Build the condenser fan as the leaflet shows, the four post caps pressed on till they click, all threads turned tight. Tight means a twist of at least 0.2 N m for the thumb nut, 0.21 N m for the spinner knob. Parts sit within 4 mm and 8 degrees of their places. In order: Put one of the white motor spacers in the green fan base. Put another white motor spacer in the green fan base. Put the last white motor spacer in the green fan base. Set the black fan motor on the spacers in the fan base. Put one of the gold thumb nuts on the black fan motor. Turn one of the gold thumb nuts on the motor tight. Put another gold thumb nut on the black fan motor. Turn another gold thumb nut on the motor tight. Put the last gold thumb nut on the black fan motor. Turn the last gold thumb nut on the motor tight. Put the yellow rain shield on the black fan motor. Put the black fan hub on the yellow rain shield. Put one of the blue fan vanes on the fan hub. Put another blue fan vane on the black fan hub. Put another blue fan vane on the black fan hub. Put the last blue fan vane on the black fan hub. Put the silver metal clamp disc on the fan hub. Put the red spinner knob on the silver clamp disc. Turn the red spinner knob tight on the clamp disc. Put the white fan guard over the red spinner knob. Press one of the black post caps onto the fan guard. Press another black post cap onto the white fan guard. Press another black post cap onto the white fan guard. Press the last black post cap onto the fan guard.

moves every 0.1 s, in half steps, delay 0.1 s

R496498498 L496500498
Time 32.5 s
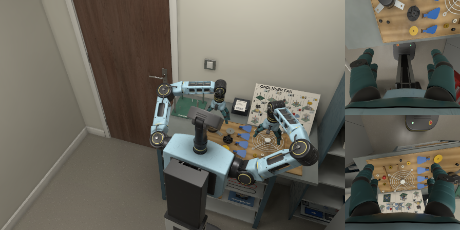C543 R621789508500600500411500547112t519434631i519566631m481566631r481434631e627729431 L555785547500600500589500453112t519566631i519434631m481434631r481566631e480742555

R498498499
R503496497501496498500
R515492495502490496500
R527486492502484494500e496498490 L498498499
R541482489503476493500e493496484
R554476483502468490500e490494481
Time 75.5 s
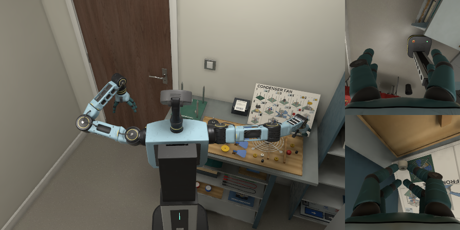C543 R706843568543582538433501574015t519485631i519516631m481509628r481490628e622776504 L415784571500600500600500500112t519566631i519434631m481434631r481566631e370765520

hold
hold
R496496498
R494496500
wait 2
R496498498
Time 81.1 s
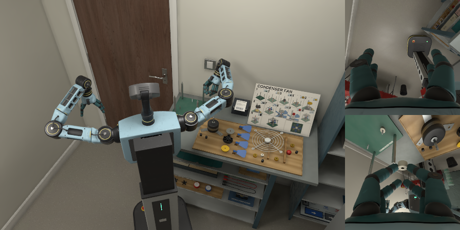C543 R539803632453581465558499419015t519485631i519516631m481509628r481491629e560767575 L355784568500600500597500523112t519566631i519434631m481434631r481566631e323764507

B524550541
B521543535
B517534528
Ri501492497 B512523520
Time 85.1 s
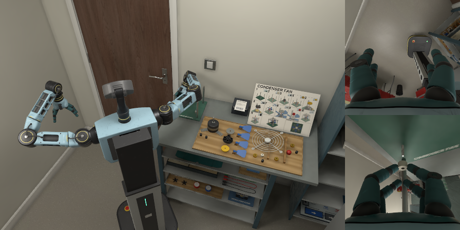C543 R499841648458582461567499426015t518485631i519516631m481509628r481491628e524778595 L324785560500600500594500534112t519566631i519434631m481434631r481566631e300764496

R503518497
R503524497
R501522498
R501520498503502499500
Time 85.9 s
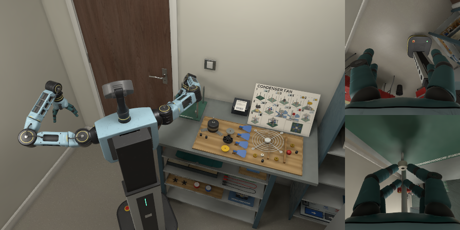C543 R500847648457582462567500426015t518485631i519516631m481509628r481491628e524780595 L324784560500600500594500534112t519566631i519434631m481434631r481566631e300764496

hold
R499500497
hold
hold
hold
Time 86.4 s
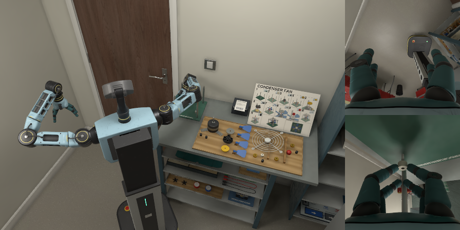C543 R500848648457582462567500426015t518485631i519516631m481509628r481491628e524780596 L324785560500600500594500534112t519566631i519434631m481434631r481566631e300764496

hold
R501508498t500505499i500489496m500498500r500501500
R501518498t500508498i500486494m500495498r500505498
R501526498
R499530497t500509497i500486494m500495498r500505498
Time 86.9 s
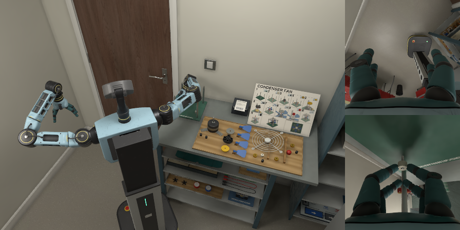C543 R500850648457582462567500426014t518485631i519515631m481506627r481493628e523781596 L324785560500600500594500534112t519566631i519434631m481434631r481566631e300764496

R499524497i500487495m500497499r500503499
R499518497t500506498i500490497m500498500r500502500
R499510497500500500500t500502499i500497499m500499500r500501500
Rt500499500i500501500m500501500r500499500
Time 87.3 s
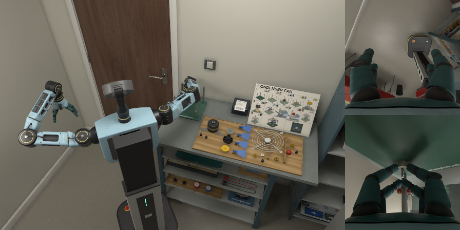C543 R500853648457582462567500426015t518485631i519516631m481506628r481493628e522782597 L324784560500600500594500534112t519566631i519434631m481434631r481566631e300764496

Rt500497500i500503500m500503500r500497500
Rt500495500i500505500m500505500r500495500
Rt500492500i500508500m500511502r500490502
Rt500492500i500509500m500512502r500489502
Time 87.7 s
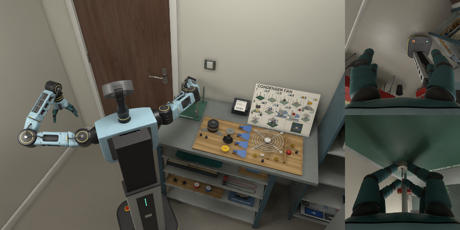C543 R499854648457582462567500426021t518481631i519518631m481511628r481488628e522783597 L324785560500600500594500534112t519566631i519434631m481434631r481566631e300764496

Rt501493500i500509500m500510502r500491502
Rt501495500i500508501m500507502r500494502
Rr500496501
Rt500499500i500501501m500503501
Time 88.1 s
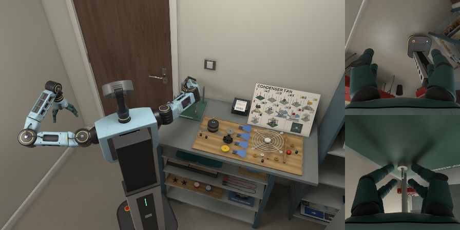C543 R499854648457582462567500426035t519475631i519526631m481521631r481479631e522783597 L324785560500600500594500534112t519566631i519434631m481434631r481566631e300764496

Rt500504499i500494499m500495499r500505499
Rt500509498i500486497m500487496r500513496
Rt500515496i500478493m500479492r500521492
R501500498m500484494r500516494
Rt500505499i500493498m500493498r500507498
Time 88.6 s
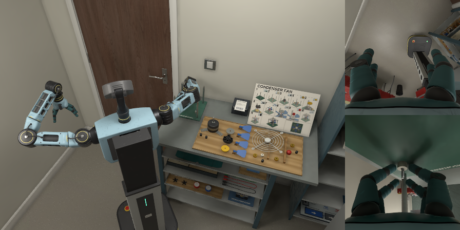C543 R500854648458582462567500426015t519484629i519515628m481508627r481492627e522783597 L324785560500600500594500534112t519566631i519434631m481434631r481566631e300764496

Rt500497502i500503502m500508504r500492504
Rt500495503i500506503m500511505r500489505
Rt500496502i500506502
R502500496t500495501m500511502r500489502
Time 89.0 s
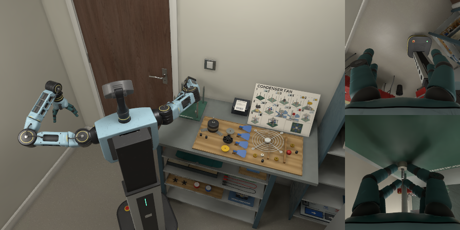C543 R500854648457582462567500426020t519482630i519518630m481513630r481487629e522783597 L324784560500600500594500534112t519566631i519434631m481434631r481566631e300764496

hold
Rm500505500
hold
hold
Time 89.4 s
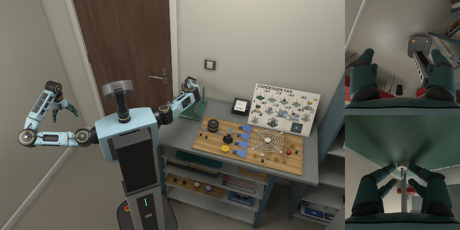C543 R500854648457582462567500426025t518479631i519520631m481522631r481478631e522783597 L324785560500600500594500534112t519566631i519434631m481434631r481566631e300764496

R501480498e502488501
R502454496501502498500e515474491
R504422495509510489500i500502500m500501500
R508402490518520477500i500499500m500499500
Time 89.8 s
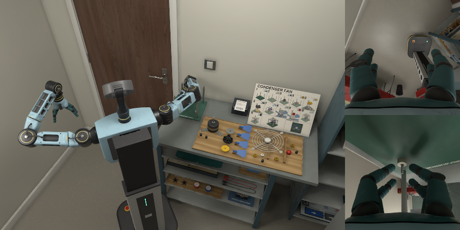C543 R500848648458583463566500425027t519478631i519521631m481522631r481478631e525779595 L324785560500600500594500534112t519566631i519434631m481434631r481566631e300764496

R518388483523532470500t500504499i500494499m500494499r500505499
R526384478524540467500t500500501i500500501m500500501r500499500
R537388474520548467500t500504499i500495499m500495499r500506499
R546394471517552470500t500499501i500503501m500502501r500499501
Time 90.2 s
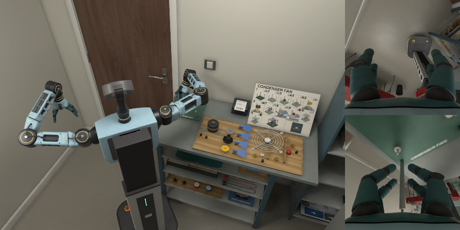C543 R504830646469594483549500413024t518479631i519519631m481520631r481480630e537774580 L324784559500600500594500534112t519566631i519434631m481434631r481566631e300764496

R557404467511556472500i500502500
R567412463506560474500
R576424456503562477500
R584434452499566480500m500501500
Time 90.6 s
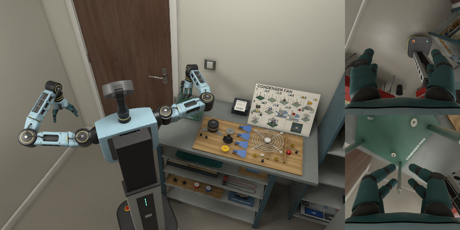C543 R515815641480598497517501402026t518479632i519521631m481521631r481479631e543776569 L324785560500600500594500534112t519566631i519434631m481434631r481566631e300764496

R587446451499566482500
R591454451497568486500
R594464450496568488500
R595470448495570491500
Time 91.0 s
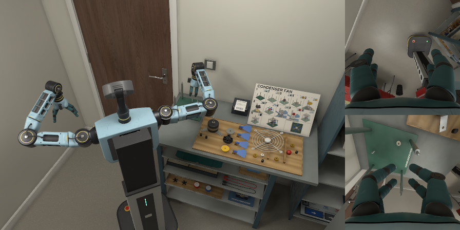C543 R530807633489599503479501402026t518479632i519521631m481521631r481479631e545779560 L324785560500600500594500534112t519566631i519434631m481434631r481566631e300764496

R595478448496570494500
R597482449497570497500e508500449
R597486447498572499500e507488445
R597486447499572502500e506478442
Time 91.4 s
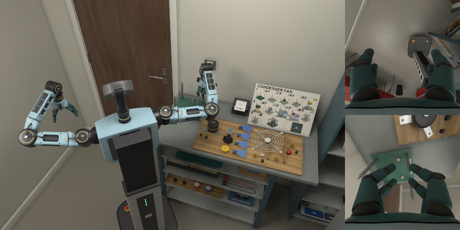C543 R545804625492600506442501418026t518479632i519521631m481521631r481479631e546780552 L324784560500600500594500534112t519566631i519434631m481434631r481566631e300764496

R597488447501570503500e505476446
R597486447505570504500e502480447
R597486447507570505500
R598486445511570505500
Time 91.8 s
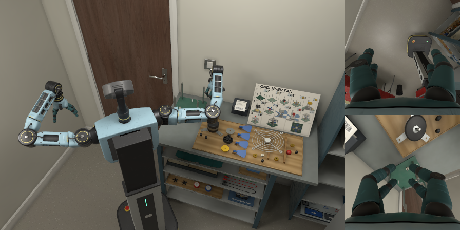C543 R562802617493599511415500448026t518479632i519521631m481521631r481479631e547777543 L324784560500600500594500534112t519566631i519434631m481434631r481566631e300764496

R598488445514568503500
R598490445518566503500
R598490445523564503500e493518454
R599492443527562502500
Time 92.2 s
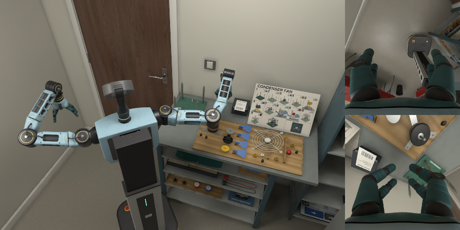C543 R578800608496597523401500484026t518479632i519521631m481521631r481479631e546777535 L324784560500600500594500534112t519566631i519434631m481434631r481566631e300764496

R600494441530560499500
R600496441536558497500
R599498443539554494500
R597500442542550491500
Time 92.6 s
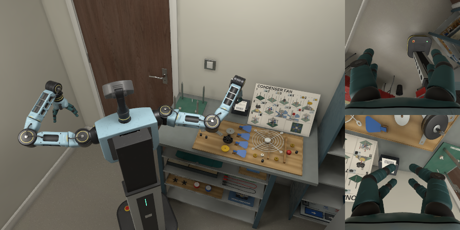C543 R595799600507591540401500517026t518479632i519521631m481521631r481479631e544781527 L324784560500600500594500534112t519566631i519434631m481434631r481566631e300764496

R594506445547544487500e475554449
R586514449546540482500e473564455
R568522461542530482500
R545528473532522485500
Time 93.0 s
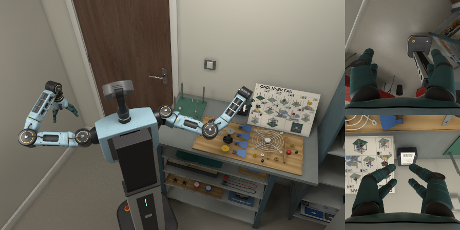C543 R610801592524578558408499539026t518479632i519521631m481521631r481479631e540790519 L324784559500600500594500534112t519566631i519434631m481434631r481566631e300764496

R523522486522512489500
hold
R501502498503502497500
hold
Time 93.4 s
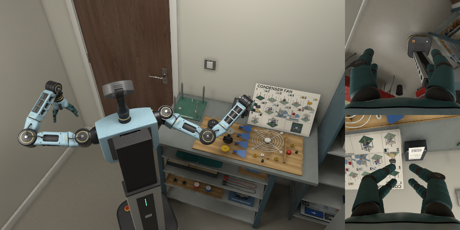C543 R613803590531571563410500544026t518479632i519521631m481521631r481479631e538795517 L324784559500600500594500534112t519566631i519434631m481434631r481566631e300764496

hold
B500500499
B501501491
B503502476
B505503459
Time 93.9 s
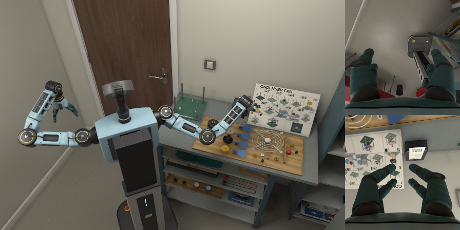C543 R614803587532571563411500546026t518479632i519521631m481521631r481479631e538795514 L325784561500600500594500533112t519566631i519434631m481434631r481566631e299764500

B507504445
B508505436
B509505432
B508505433
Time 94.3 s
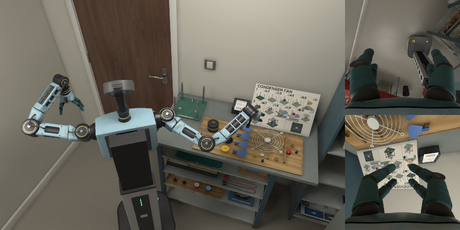C543 R622803557542571556420500560026t518479632i519521631m481521631r481479631e534795497 L333784580500600500599500517112t519566631i519434631m481434631r481566631e297764526

B508504438
B506504449
B505503463
B502501480
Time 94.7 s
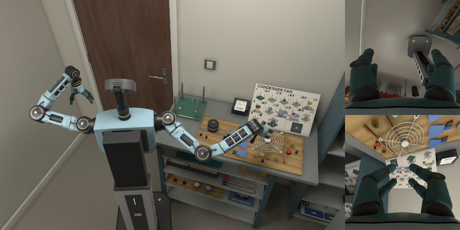C543 R625803526551571548431500573026t518479632i519521631m481521631r481479631e529795483 L344784598500600500600500500112t519566631i519434631m481434631r481566631e299764548

hold
hold
hold
hold
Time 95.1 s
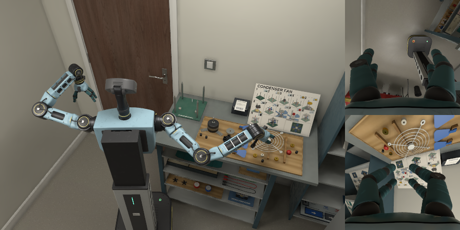C543 R626803522552571547433500574026t518479632i519521631m481521631r481479631e528795482 L346784600500600500600500498112t519566631i519434631m481434631r481566631e300764550

hold
R502516505
R507540509
R515572517
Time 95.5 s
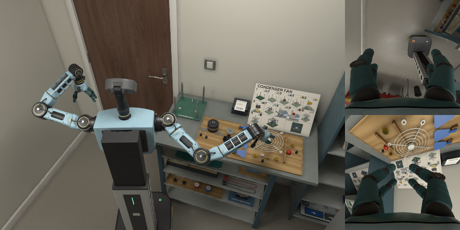C543 R626804523552571547433500574026t518479632i519521631m481521631r481479631e528796482 L345784600500600500600500498112t519566631i519434631m481434631r481566631e300764550

R518600525
R522620531e499544523
R525632534e502548531
R525632534e506548537
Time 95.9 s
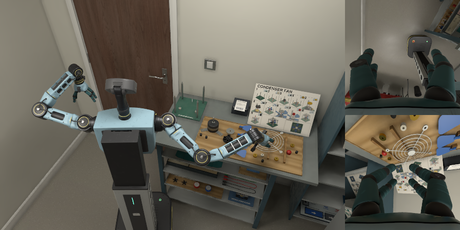C543 R629821527552571547433500574026t518479632i519521631m481521631r481479631e528802485 L345784600500600500600500498112t519566631i519434631m481434631r481566631e300764550

R524626531
R518604525
R514580519
R506548511
